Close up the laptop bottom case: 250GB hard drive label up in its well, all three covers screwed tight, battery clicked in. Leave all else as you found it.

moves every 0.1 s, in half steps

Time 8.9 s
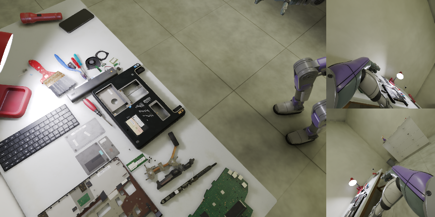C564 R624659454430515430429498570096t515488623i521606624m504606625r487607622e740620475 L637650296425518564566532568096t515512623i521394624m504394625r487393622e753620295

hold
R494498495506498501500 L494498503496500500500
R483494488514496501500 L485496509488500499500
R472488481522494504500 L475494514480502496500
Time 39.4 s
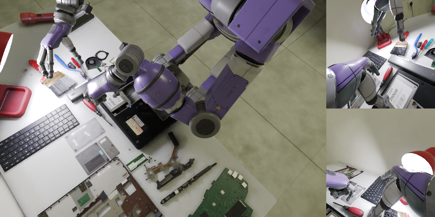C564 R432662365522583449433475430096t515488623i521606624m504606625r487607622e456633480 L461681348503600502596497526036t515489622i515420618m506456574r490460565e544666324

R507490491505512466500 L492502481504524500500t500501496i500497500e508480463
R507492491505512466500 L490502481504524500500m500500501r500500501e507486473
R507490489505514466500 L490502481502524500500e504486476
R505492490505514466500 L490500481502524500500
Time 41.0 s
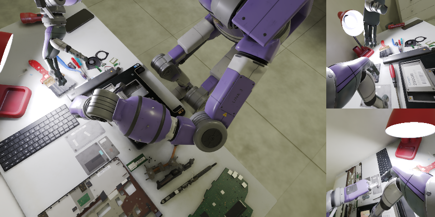C564 R440654357568543441429559462096t515488623i521606624m504606625r487607622e449641464 L453682333507600506591496458041t515492617i515415618m506457574r490460566e541652309

R509492491505512466500 L492502483504524500500
R509494491505512466500 L492502481502524500500
R509494491505512466500 L490504481502524498500
R509492493503514466500 L490504483502524498500
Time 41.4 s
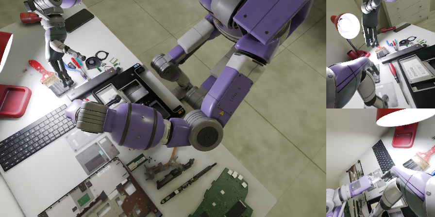C564 R442651355571526435445579471096t515488623i521606624m504606625r487607622e449643461 L451683329509599506580497440041t515492617i515415618m506457574r490460566e537649308

R511494493505514466500 L490504483502524500500
R511494491505512466500 L492506483502524500500
R511492491505512466500 L490514483502524500500
R511492491505512466500 L490526483502522498500
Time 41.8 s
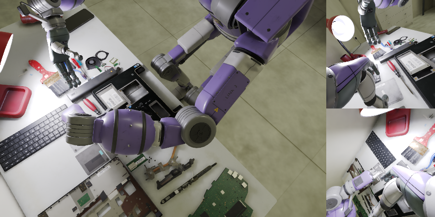C564 R444649353569511429464591479096t515488623i521606624m504606625r487607622e449644459 L449685325510599506568498427041t515492617i515415618m506457574r490460566e531645309

R511494493505512468500 L493536487502518498500
R509496493505510472500 L497540494500510500500
R507496495502508480500 L500536498
R504498496501504490500 L500522500
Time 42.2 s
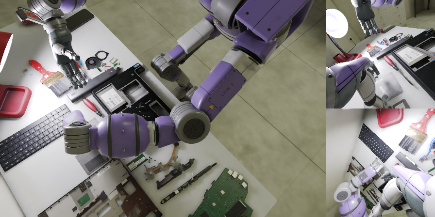C564 R446648351565500424480596483096t515488623i521606624m504606625r487607622e450646458 L448693324511599506563498423041t515492617i515415618m506457574r490460566e528645312

L500508500
L500502500
R500500500500500500500
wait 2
L500502500
L500506500
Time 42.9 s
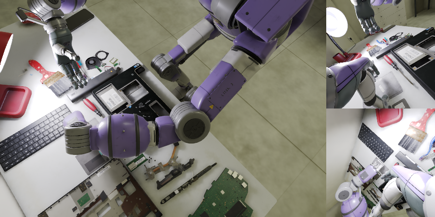C564 R446648351565500424480597483096t515488623i521606624m504606625r487607622e450646458 L448694324511599506564498423041t515492617i515415618m506457574r490460566e528645312

L500508500
L500510500502502500500
L500510500
L500510500
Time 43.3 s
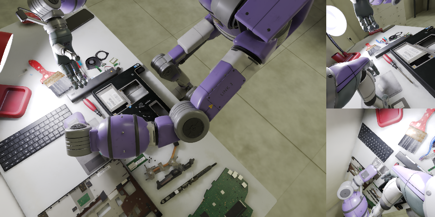C564 R446648351565500424480597483096t515488623i521606624m504606625r487607622e450646458 L448696324511599507563498422041t515492617i515415618m506457574r490460566e527646313

L500510498
L500510498
L500510500
L500510500
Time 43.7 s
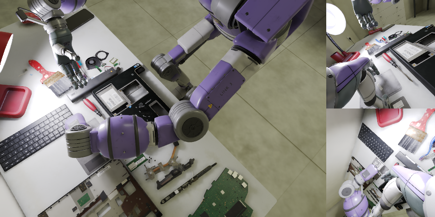C564 R446648351565500424480597483096t515488623i521606624m504606625r487607622e450646458 L448697324511599507563499422041t515492617i515415618m506457574r490460566e527646313

L500500500
hold
hold
hold
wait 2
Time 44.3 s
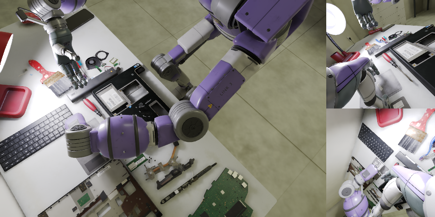C564 R446648351565500424480597483096t515488623i521606624m504606625r487607622e450646458 L448697324511599507563499422041t515492617i515415618m506457574r490460566e527646313

L502496498498500500500
L504492496
hold
hold
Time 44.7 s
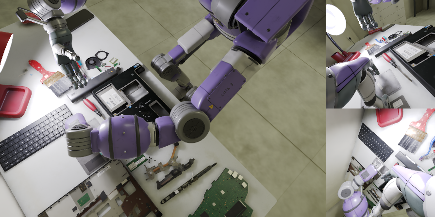C564 R446648351565500424480597483096t515488623i521606624m504606625r487607622e450646458 L449696323511599506563498422041t515492617i515415618m506457574r490460566e528646313

hold
L500502500
L500504500
L500506500
L500506500
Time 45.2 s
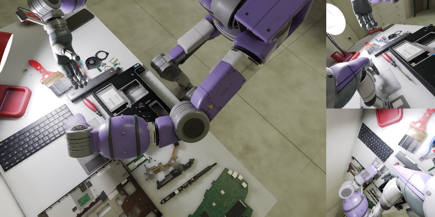C564 R446648351565500424480597483096t515488623i521606624m504606625r487607622e450646458 L449697323511599506563498422041t515492617i515415618m506457574r490460566e528646313

L500508500
L500508500
L500500500
hold
hold
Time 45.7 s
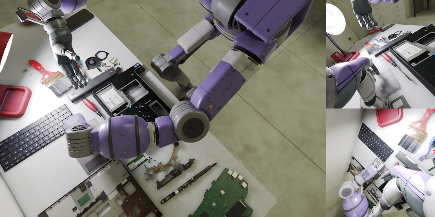C564 R446648351565500424480597483096t515488623i521606624m504606625r487607622e450646458 L449697324511599506563498422041t515492617i515415618m506457574r490460566e528646313

Li500500501
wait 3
L500504500
L500506500
L500508500
hold
Li499499500
Li499498500
hold
hold
Lt500497496i500502495
L502510498t500495493i500504493
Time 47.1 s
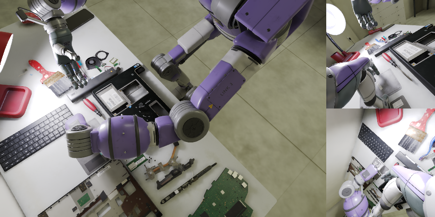C564 R446648351565500424480597483096t515488623i521606624m504606625r487607622e450646458 L448697324510599506563498422041t515492616i515415617m506457574r490460566e527646313

Lt500495493i500505493
L500506500t499498502i500505502r500500499
L498504502t499496503i501509503m500500497r500500497
L500504500t499495503
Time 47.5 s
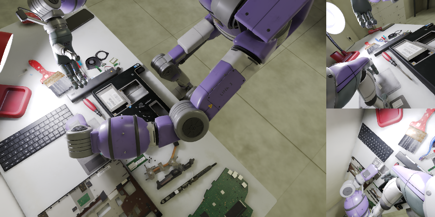C564 R446648351565500424480597483096t515488623i521606624m504606625r487607622e450646458 L448698324510599506563498422040t516491614i514415614m506457574r490459565e527646314

Lt498492498i501509498m500500497r500500497
Lm500500497r500500497
hold
L500500500t498494499m500500497r500500497
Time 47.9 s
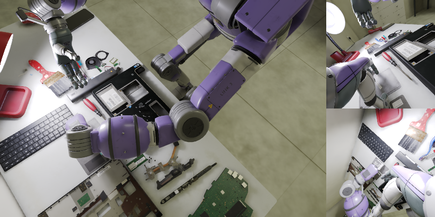C564 R446648351565500424480597483096t515488623i521606624m504606625r487607622e450646458 L448698323511599506563498422039t516490614i515414614m506457570r490459561e527646314

L500498500
L500496500m501500497r500499497
L502490500
L502486500
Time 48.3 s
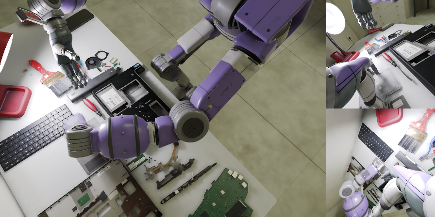C564 R446648351565500424480597483096t515488623i521606624m504606625r487607622e450646458 L449697324511599506563498422039t515490614i514414614m507457566r490459558e528646313

L500486500t500494498m500499498r500499499
L498486500
hold
hold
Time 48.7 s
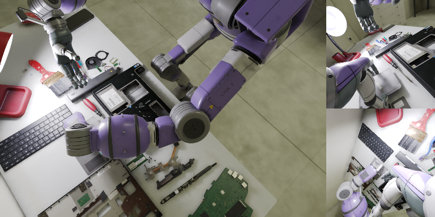C564 R446648351565500424480597483096t515488623i521606624m504606625r487607622e450646458 L448695323511599506563498422040t515490614i514414614m507456565r490458557e528646313

hold
hold
Rt500496499i500505498m500502499r500501500
Rt500488495i500514493m500509495r500506497
Rt499482489i500519487m500516490r500512493
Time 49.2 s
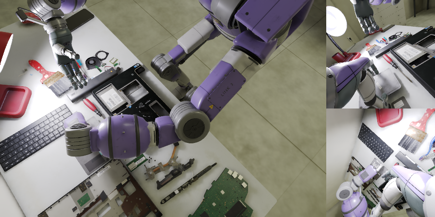C564 R446648351565500424480597483096t515480620i521614621m504612622r487610620e450646458 L448695323511599506563498422040t516490614i514414614m507456564r490458557e528646313

Rt501481487i500518487m500516489r500519486
Rt500487488i500513489m500515488r500514489
Ri500506493
Rt499497497i500502497r500506495
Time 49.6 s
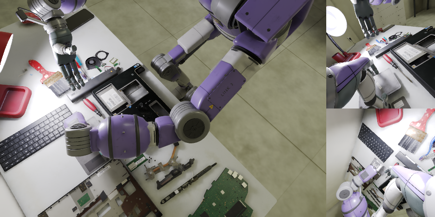C564 R446648351565500424480597483096t515464607i521629608m504629609r487627608e450646458 L448695324511599506563498422040t516490614i514414614m507456564r490458557e528646313

Rt500499499
Rt500503503i500496504m500496504r500497503 L500494500
R502500498t500505504i500495504m500495504r500495504 L502470500502500500500
R505500494500502500500t500504504i500494504m500495504r500495504 L502450498506498501500t498494498i502510499
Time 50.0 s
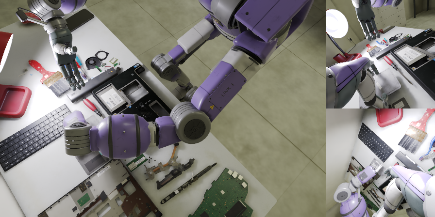C564 R446648351565500424480597484096t515467610i521625611m504626612r487625609e450646458 L449691324511599507563499422040t516490614i514414614m507456564r490458557e528645312

R507502491t500504503i500495504m500495504r500496503 L504444498516490500500
R507502491500502500500t500503502 L510452497526484501500
R509502491500502500500t500503502i500498502r500498502 L512462497530482501500
R509502489t500503502 L512468499532482501500
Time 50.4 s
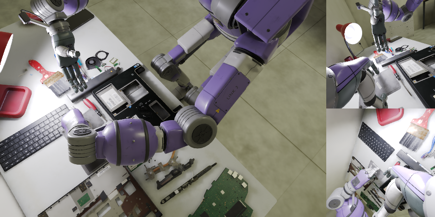C564 R448648349564500423480597484096t515471613i521621614m504622615r487622612e450647457 L450681324508596526571512431040t514489614i516414614m507456564r490458557e532646309

R507502489500502500500t500505503i500495502m500497501 L510474499532482501500
R507502489t501500500i500499500m500499500 L510476499534482501500
R509502491500504500500t500503502i500497502m500498501 L512478499534482501500
R509502491t500512505i500493503m500496501 L512478499532482501500
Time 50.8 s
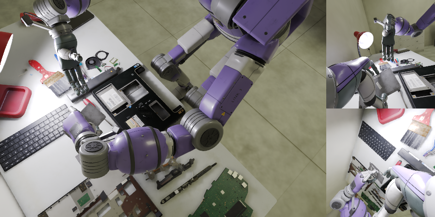C564 R450649346562500422480597484096t515475615i521618616m504620616r487622612e450648455 L453675325502587549579528446040t514489614i516414614m507456564r490458557e537650309

R509502491t500499500i500502500m500501500 L512480499532482501500
R507502489502502502500t500496497i500504498 L512480499532480501500
R507502489 L512480499532480501500
R509502491500502500500t500497498 L512480501532482501500t500494498i500510499
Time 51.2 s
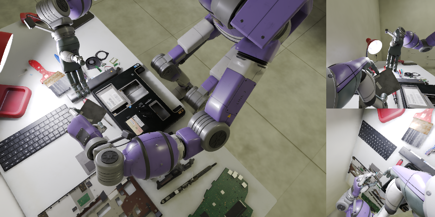C564 R451649344561501421478597485096t514475615i521620615m504621616r487622612e450648454 L455670325493574567585539466040t514489614i516414614m507456564r490458557e543655310

R509502491500502500500 L512482501532482501500
R509502491500502500500 L512482501532482501500
R509502489500504500500 L514480501532482501500e537526514
R507502491 L514480501532482501500
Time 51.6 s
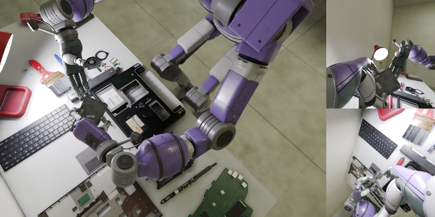C564 R453650342560501420478597486096t514473614i521620615m504621616r487622612e451649453 L457665326483556581588545487040t515489613i515413614m507456564r490458557e550661313

R507502491500502500500 L512482501532482501500
R507502491500502500500 L512482503532482503500
R509502489500502500500 L512480505532482503500
R509502489500502500500 L514482503532482501500
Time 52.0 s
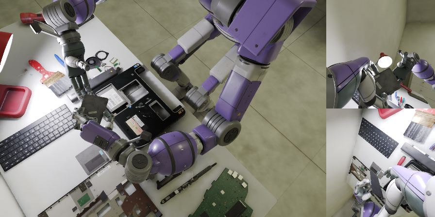C564 R454650340559501419478597486096t514473614i521621615m504621616r487622612e451650451 L459661327472539588588547507040t515489613i515413614m507456564r490458557e557667318

R509502489 L512482503532482501500
R509502491500502500500 L512482503532480501500
R507502491500504500500 L514480505532480501500
R507502491 L514482505532482503500
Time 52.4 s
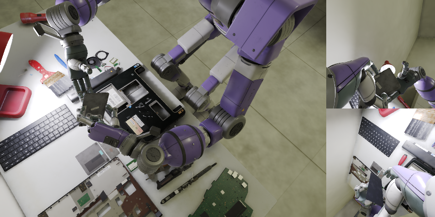C564 R456650338557501418478596486096t514473614i521621615m504621616r487622612e451651450 L461656327459517590585543531040t515489613i515413614m507456564r490458557e564673326

R509502491500502500500 L512482505532482503500
R509502489500502502500 L512482505532482501500
R507502489 L514480505532482501500
R507502491500502500500 L512482505532482503500
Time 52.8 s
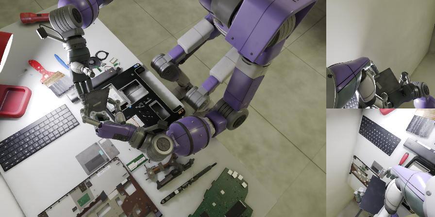C564 R458651335556502417477596486096t514473614i521621615m504621616r487622612e452652448 L464651328446494584578533553040t515489613i515413614m507456564r490458557e570677336

R507502493 L510484505526486503500e524510537
R507502495502502500500 L508488505520490502500e524504519
R502500496 L506494503512494501500
L502498502506496501500
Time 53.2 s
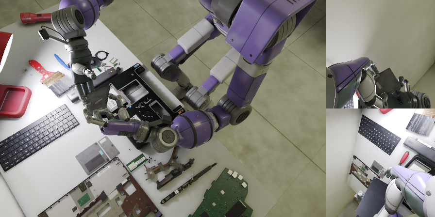C564 R459651334555502417477596488096t514473614i521621615m504621616r487622612e452653447 L465648329440483578574527562040t515489613i515413614m507456564r490458557e575678341

hold
hold
hold
R503502494498500500500
R507502489
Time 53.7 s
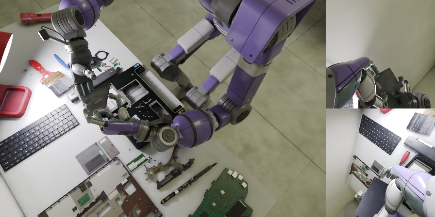C564 R459651333555502417477596487096t514473614i521621615m504621616r487622612e452653446 L465648329440483578573526563040t515489613i515413614m507456564r490458557e575679342

R510502483498500498500
R510500481
R512502481498500498500
R512502483
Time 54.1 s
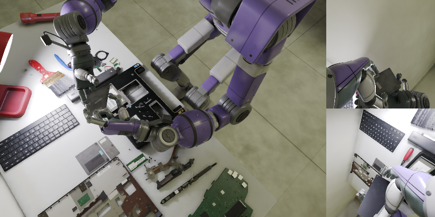C564 R462652330555500417478597486096t514473614i521621615m504621616r487622612e452654443 L465648329440483578573526563040t515489613i515413614m507456564r490458557e575679342

R512502485
R509500489
R507500493
hold
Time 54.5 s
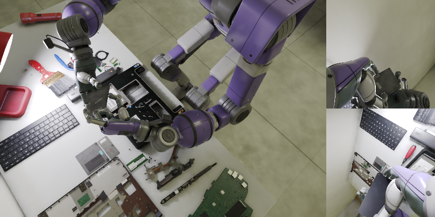C564 R463652327555500417478597486096t514473614i521621615m504621616r487622612e453655440 L465648329440483578573526563040t515489613i515413614m507456564r490458557e575679342

hold
hold
Rt501504503i500496503m500495503r500495504
Rt501505503
Ri500495503m500495503r500494504
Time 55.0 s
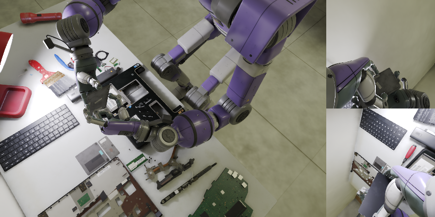C564 R463652327555500417478597486096t515476616i521617617m504617619r488618616e453655440 L465648329440483578573526563040t515489613i515413614m507456564r490458557e575679342

Ri500495503m500496503r500494503
Rt500497498i500501500m500496503 Lt501495499
Rt500501500i500499500m500501499r500499501
Rt500506503i500497501m500501499
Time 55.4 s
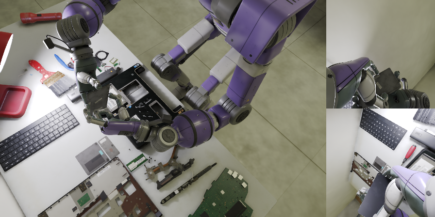C564 R463652327555500417478597486096t515476616i521616618m504614620r487614618e453655440 L465648329440483578573526563040t516489614i515414614m507456564r490458557e575679342

Rt500511505i500493503m500498500r500498501
Ri500493503r500497501
Ri500493503r500496501
Ri500493503m500498501
Rr500498501
Lt498494498
Rt499508503 L500500500t499497499i500505499
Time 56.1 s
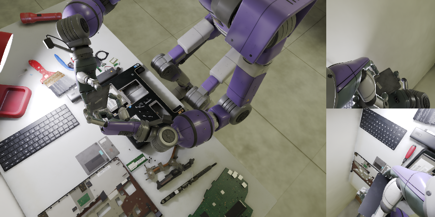C564 R463652327555500417478597486096t515478618i521615619m504613621r487614618e453655440 L465648329440483578573526563040t516489614i515414614m507456564r490458557e575679342

L502500496t501500500i500501500
L505502494t500501502i500499502
Rr501497501 L505502494t500502503i500498503
L507502493t500502504i500497505m500500501
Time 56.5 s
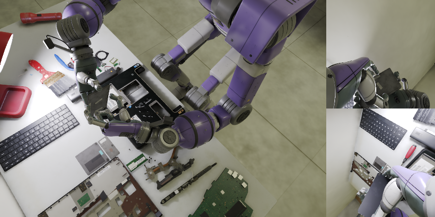C564 R463652327555500417478597486096t515478618i521615619m504613621r488614618e453655440 L466648328440483578573527563042t516491616i514412616m507456564r490458557e575678341

L509502489t500502504i501498505m500501505r500501504
L514504481i501500504m500500506r500502506
L521506472t499501502i500502502m500500506r500502506
L523506472t499501501m499500505r500501505
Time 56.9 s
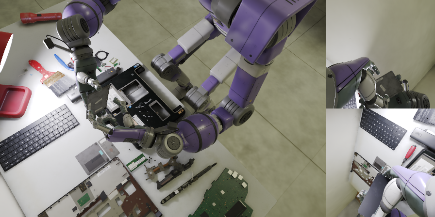C564 R463652327555500417478597486096t515478618i521615619m504613621r488614618e453655440 L469649324440483578573526563044t516492620i515411621m507456570r490460563e577678340

L516504480
L507502489m500500502
Lt500501500
hold
L502500500
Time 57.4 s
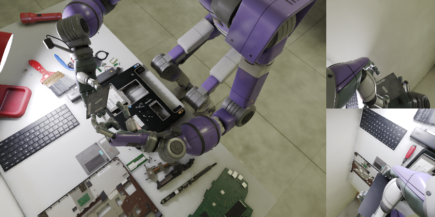C564 R463652327555500417478597486096t515478618i521615619m504613621r488614618e453655440 L471650321440483578573526563045t515494620i515412621m506456574r490460566e578678339

hold
Rt499507502i500493503r500496501 L500500500
hold
hold
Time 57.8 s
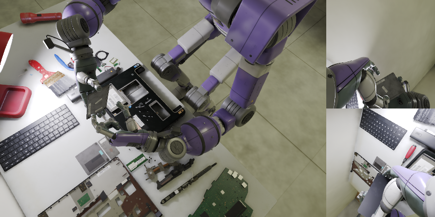C564 R463652327555500417478597486096t516479618i521615619m504613621r488613618e453655440 L471650321440483578573526563045t515494620i515412621m506456574r490460566e578678339

hold
R500502502498494504500 L509502487
R499506506493486511500 L521506474498500498500
R497510508488480517500 L525508466494498495500
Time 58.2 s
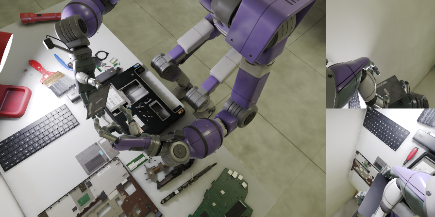C564 R464653328561500420474595481096t516479618i521615619m504613621r488613618e453655441 L474651317439484578574526562045t515494620i515412621m506456574r490460566e579677338

R497512510486476519500t499505501i500492503r500497501 L525510466488496495500
R497512510486472521500 L521508472484494494500
R499512510484472522500 L516508478481492492500
R499512510484472522500 L514506481481490492500
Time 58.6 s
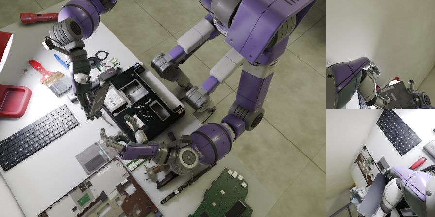C564 R464655331575503434465587464096t516479618i521615619m504613621r487614617e453655442 L478653312435497576572530563045t515494620i515412621m506456574r490460566e583676334

R499512510486472521500 L512504483481492492500
R499512510486472521500 L509504487481492492500
R501512508486474523500 L509506487481492490500
R499510508484474522500t497505502r500496502 L509506487481492490500
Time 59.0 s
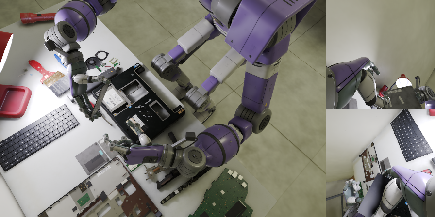C564 R464658333586510450461576448096t516479618i521615619m504613621r487614617e453655442 L480655308431512571570535562045t515494620i515412621m506456574r490460566e588674331

R499510510484472520500 L507504487483492492500
R499510510486472523500 L507504489483492492500
R501510508486472523500 L509504489481492492500
R503510508486472523500 L509504489481492492500e526486483
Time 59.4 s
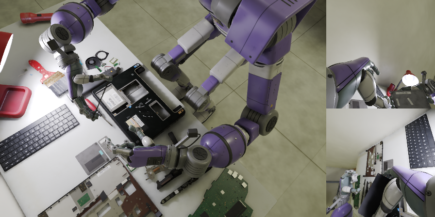C564 R464661336592519466462563432096t515478617i521615619m504613621r487613618e452654440 L481656306428525565569539561045t515494620i515412621m506456574r490460566e592672329

R501512510484472520500 L507506489481492492500
R501510510484472522500t500506502m501499500r500495502 L507506491481492490500
R501508508486472521500 L507504491481492490500
R501510508486472523500 L507504491481492492500
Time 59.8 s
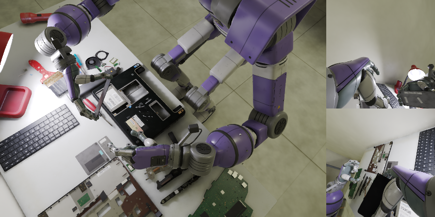C564 R465663338594530481468551420096t515478618i521615619m504613621r487613618e451654437 L483657303427537557568543560045t515494620i515412621m506456574r490460566e597668325

R503512510486474523500 L505506490483492492500
R503510510486474521500 L507504491481492492500
R503508510486472521500 L507504491481492492500
R503508508484472520500 L507506489481492492500
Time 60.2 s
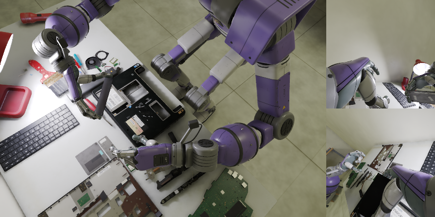C564 R465666341590543496478537410096t516478618i521615619m505613621r487613618e451653435 L484659301426548547567547558045t515494620i515412621m506456574r490460566e601666323

R503510510484472522500 L507506489481492492500
R503510510486474523500 L507504491483492492500
R503510510486472523500 L507506491481490490500
R505510511486472521500 L505506490481490490500
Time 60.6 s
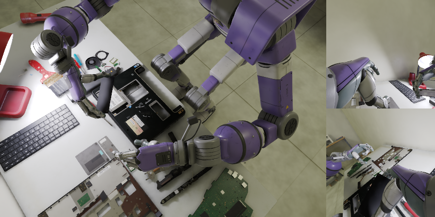C564 R466669344580559509494522403096t516478618i521615619m505613621r487613618e450652433 L486661298427560532566551555045t515494620i515412621m506456574r490460566e603665323

R505510511486472521500 L505506490481492492500
R505510511484472522500 L507506491481492492500
R505510511484472522500t498506502m499498501r501495502 L507506491481492490500
R505510513486474521500 L505506490483492490500
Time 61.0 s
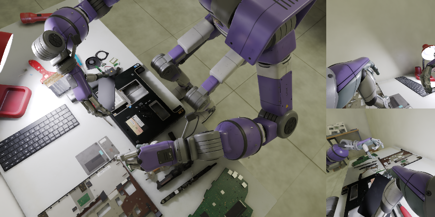C564 R466671347567573516512511401096t516478618i521615619m504612621r487613618e450652432 L487662295429568519567554551045t515494620i515412621m506456574r490460566e603665324

R505510513486472521500 L505506490481492492500
R505510513486472523500 L507508491481492492500
R505510511484472522500 L507506491481492492500
R505510513486474521500 L505506490481492492500
